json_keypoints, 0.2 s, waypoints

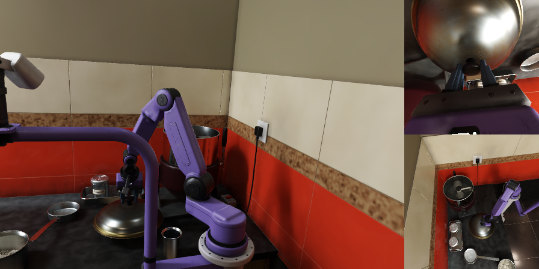R 381 267 135, 34 0 -94, 0 100 0, 39. Camera -673 311 675, 93 -29 -24, -28 -96 7
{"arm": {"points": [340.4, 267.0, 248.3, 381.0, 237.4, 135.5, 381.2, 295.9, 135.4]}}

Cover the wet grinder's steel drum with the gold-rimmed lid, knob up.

{"arm": {"points": [338.2, 270.3, 298.2, 379.2, 245.8, 185.4, 379.3, 294.8, 185.4]}}
